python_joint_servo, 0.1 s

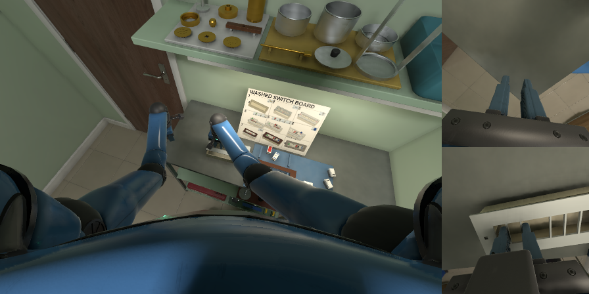R joints -27 30 55 0 -84 42, 546 24 921, 0 0 -100, -26 -97 0, 24. L joints 8 26 65 0 -91 100, 583 290 942, 0 0 -100, -95 -32 0, 22. Torso joints 845. Base. Camera 95 2 1752, 47 1 -88, 2 -100 0
right.servo_j([-0.473, 0.517, 0.955, 0.002, -1.473, 0.737])
right.gripper.move(0.024)
left.servo_j([0.145, 0.447, 1.139, -0.002, -1.588, 1.752])
left.gripper.move(0.022)
torso.move(0.845)
base.move(0.000, 0.000, 0.000)

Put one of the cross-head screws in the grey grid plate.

right.servo_j([-0.474, 0.515, 0.954, 0.001, -1.469, 0.738])
right.gripper.move(0.010)
